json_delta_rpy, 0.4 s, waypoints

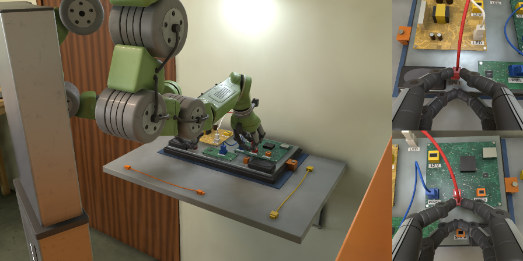R 547 14 90, 40 17 -90, 39 -92 0, 4, tips 19 -8 145, 18 12 146, -18 5 145, -18 -4 145. L 418 178 70, 50 21 -84, 39 -92 0, 5, tips 18 9 146, 18 -13 146, -18 -5 145, -18 5 145. Base. Camera -249 -852 618, 51 77 -38, 83 -55 0

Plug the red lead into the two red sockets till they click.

{"right": {"position": {"x": 0.1, "y": 0.1, "z": -0.1}, "grip": 0.00, "thumb": {"thumb_x": 0.0, "thumb_y": 38.1, "thumb_z": -28.1}, "index": {"index_x": 0.0, "index_y": -54.9, "index_z": -57.9}, "middle": {"middle_x": 0.0, "middle_y": -49.0, "middle_z": -51.0}, "ring": {"ring_x": 0.0, "ring_y": 47.9, "ring_z": -51.9}}, "left": {"position": {"x": -2.1, "y": 4.0, "z": -4.1}, "rotation": {"roll": -0.1, "pitch": 0.3, "yaw": -0.1}, "grip": 0.00, "thumb": {"thumb_x": 0.9, "thumb_y": -34.8, "thumb_z": -24.9}, "index": {"index_x": 0.0, "index_y": 48.6, "index_z": -39.6}, "middle": {"middle_x": 0.0, "middle_y": 43.1, "middle_z": -38.1}, "ring": {"ring_x": 0.0, "ring_y": -43.1, "ring_z": -39.1}}, "base": {"forward": 0.0, "left": -0.2, "turn_left": 0.0}}
